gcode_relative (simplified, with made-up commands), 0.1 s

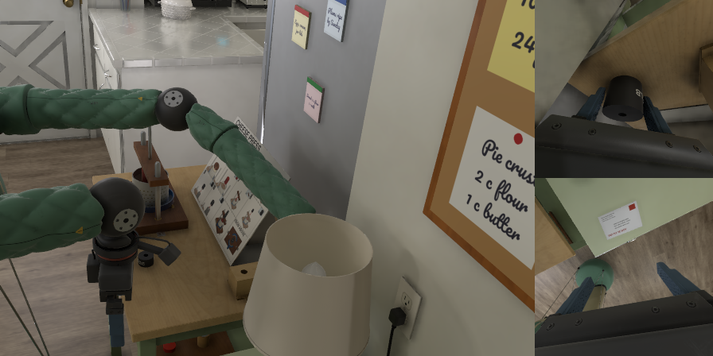R 497 -549 303, 0 0 -100, 0 -100 0, 110. L 978 -118 26, 23 41 -88, -87 50 0, 64. Base. Camera 564 -1275 968, 19 86 -48, 98 -17 9

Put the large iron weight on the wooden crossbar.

T2 G91 G1 X0.0 Y0.0 Z0.0 A0.1 B0.1 C0.0 S46.7
